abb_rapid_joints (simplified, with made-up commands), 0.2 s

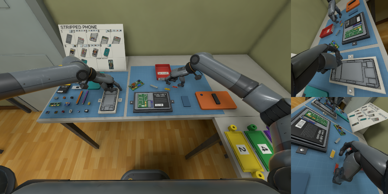R joints 48 55 -46 87 94 -61 -39, 629 -185 828, -1 1 -100, 37 93 1, 27, tips 17 17 107, 27 76 109, 6 44 75, -13 40 67. L joints 62 82 -72 117 95 -42 -13, 542 202 861, -3 5 -100, -53 85 6, 0, tips 35 -77 95, 30 -110 121, 6 -40 65, -13 -38 59. Torso joints 590. Base. Head 0 52. Camera 126 -1 1338, 62 0 -78, -1 -100 0
T_ROB_R: MoveAbsJ [48.2,55.0,-46.5,87.2,94.1,-60.9,-39.0], v10, fine, tool0;
T_ROB_R: g_MoveTo 26.7;
T_ROB_R: Set_thumb [17.5,16.7,107.5];
T_ROB_R: Set_index [26.6,76.0,108.9];
T_ROB_R: Set_middle [5.6,43.6,75.0];
T_ROB_R: Set_ring [-13.1,40.4,66.7];
T_ROB_L: MoveAbsJ [61.9,81.9,-72.2,117.0,94.6,-42.2,-12.8], v10, fine, tool0;
T_ROB_L: g_MoveTo 0.0;
T_ROB_L: Set_thumb [35.2,-77.2,94.8];
T_ROB_L: Set_index [29.6,-110.4,120.8];
T_ROB_L: Set_middle [5.6,-40.2,64.8];
T_ROB_L: Set_ring [-13.0,-37.6,59.1];
Set_torso [589.6];
Set_base [0.0,0.0,0.0];
Set_head [-0.3,51.6];

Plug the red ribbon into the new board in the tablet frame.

T_ROB_R: MoveAbsJ [48.4,54.9,-47.6,84.1,95.3,-59.5,-41.5], v150, fine, tool0;
T_ROB_R: g_MoveTo 27.0;
T_ROB_R: Set_thumb [17.6,16.1,107.6];
T_ROB_R: Set_index [26.5,76.2,108.9];
T_ROB_R: Set_middle [5.6,43.5,74.8];
T_ROB_R: Set_ring [-13.1,40.1,66.3];
T_ROB_L: MoveAbsJ [61.9,82.0,-72.1,117.1,94.7,-42.2,-12.8], v10, fine, tool0;
T_ROB_L: Set_thumb [35.7,-77.2,94.8];
T_ROB_L: Set_index [29.8,-109.8,120.7];
T_ROB_L: Set_middle [5.6,-39.9,65.4];
T_ROB_L: Set_ring [-12.8,-37.5,59.6];
Set_head [-0.3,51.4];
